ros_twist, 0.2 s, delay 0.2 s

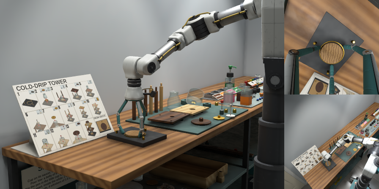R 579 45 35, 0 0 -100, 17 98 0, 91, tips 0 -51 199, 47 27 200, -43 26 200. Base. Camera -185 1524 518, 43 -88 -19, -90 -44 0

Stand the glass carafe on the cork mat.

twist: {linear: {x: 0.003, y: 0.001, z: 0.020}, angular: {x: 0.00, y: 0.00, z: 0.00}}
gripper: {position: 0.090}
thumb: {thumb_x: 0.000, thumb_y: -0.007, thumb_z: 0.000}
index: {index_x: 0.000, index_y: 0.000, index_z: 0.000}
middle: {middle_x: -0.007, middle_y: 0.002, middle_z: 0.000}
cmd_vel: {linear: {x: 0.000, y: 0.000}, angular: {z: 0.00}}
